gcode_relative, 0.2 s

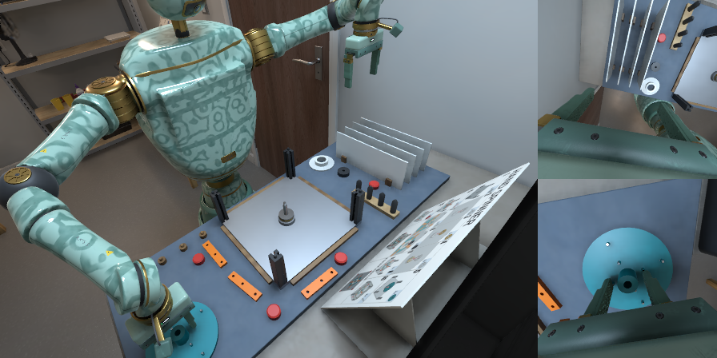R 542 -388 849, 0 0 -100, 8 -100 0, 53. L 385 394 1109, 0 0 -100, 0 -100 0, 110. Base. Camera 893 -313 1452, -65 40 -65, 62 78 -13

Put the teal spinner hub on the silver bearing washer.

T1 G91 G1 X0.3 Y0.0 Z0.6 A0.0 B0.0 C0.0 S12.5
